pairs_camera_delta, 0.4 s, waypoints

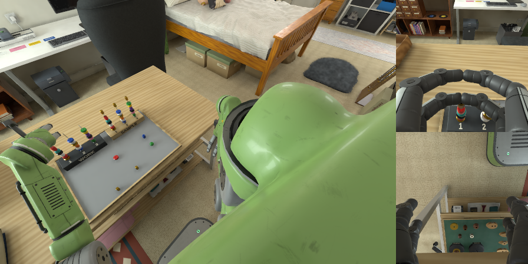R 115 54 797, 0 60 80, -68 59 -44, 126, tips 18 -74 147, 18 74 147, -18 74 147, -18 -74 147. L -581 16 583, -64 -18 75, 68 -58 44, 0, tips 18 8 130, 18 -5 131, -18 -6 130, -18 6 130. Base. Camera 669, 0 -59 -80

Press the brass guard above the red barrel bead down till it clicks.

R: position x=-1 y=+0 z=+0 | L: position x=+17 y=+8 z=-8 rotation rx=-0.5 ry=+0.5 rz=-0.4 grip=+25 thumb thumb_x=+0 thumb_y=+14 thumb_z=+1 index index_x=+0 index_y=-16 index_z=-1 middle middle_x=+0 middle_y=-16 middle_z=+1 ring ring_x=+0 ring_y=+16 ring_z=+1 | base forward=+0 left=+0 turn_left=+0.0
